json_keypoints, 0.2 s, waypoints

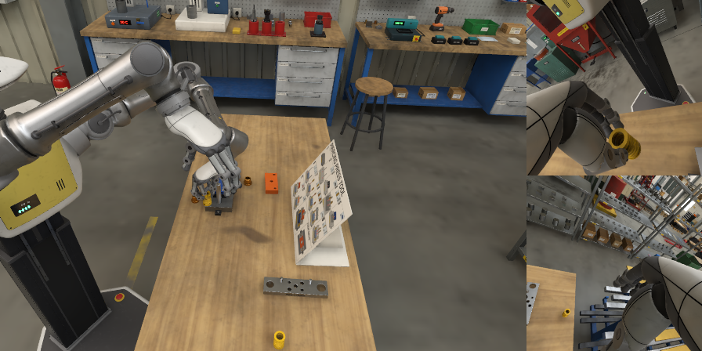R 659 130 573, 0 0 -100, 100 0 0, 104, tips 9 -10 133, 25 112 135, 7 113 135, -11 113 131. L 388 405 177, 1 -1 -100, 49 87 -1, 23, tips 15 -29 134, 26 -69 136, 6 -68 135, -11 -47 60. Base. Camera 1037 -303 1031, -39 67 -63, 85 53 3
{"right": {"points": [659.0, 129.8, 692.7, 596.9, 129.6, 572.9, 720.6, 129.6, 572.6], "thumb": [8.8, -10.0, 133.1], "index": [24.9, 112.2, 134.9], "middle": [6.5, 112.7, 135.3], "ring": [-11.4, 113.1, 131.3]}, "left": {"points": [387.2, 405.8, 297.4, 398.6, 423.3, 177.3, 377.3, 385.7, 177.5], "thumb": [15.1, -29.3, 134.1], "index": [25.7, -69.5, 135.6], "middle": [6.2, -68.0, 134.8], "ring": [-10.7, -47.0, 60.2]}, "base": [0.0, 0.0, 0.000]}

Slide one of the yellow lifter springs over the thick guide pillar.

{"right": {"points": [658.8, 129.8, 692.8, 596.8, 129.6, 572.9, 720.5, 129.6, 572.7]}, "left": {"points": [373.0, 455.6, 307.6, 380.7, 466.5, 187.4, 363.9, 443.4, 187.7], "thumb": [15.1, -44.3, 130.1], "index": [24.4, -58.9, 132.7], "middle": [6.1, -64.0, 133.2], "ring": [-10.7, -46.4, 60.3]}}
